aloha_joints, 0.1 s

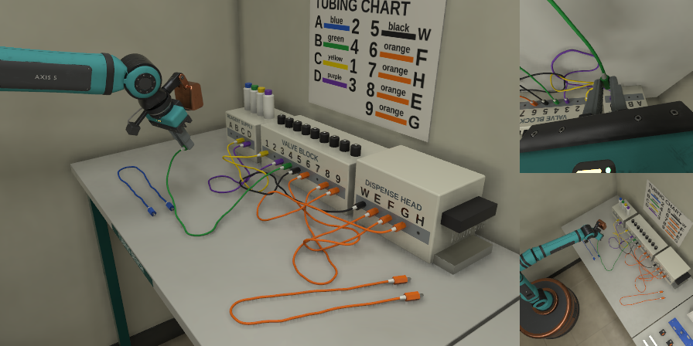R joints 10 4 98 11 50 -21, 797 -99 971, 50 5 -86, -11 99 0, 13. Camera 197 -1045 1384, 61 68 -42, 73 -68 -3
[0.176, 0.068, 1.702, 0.183, 0.868, -0.369, 0.12]

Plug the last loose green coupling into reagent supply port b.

[0.067, 0.165, 1.601, 0.021, 0.830, -0.041, 0.00]
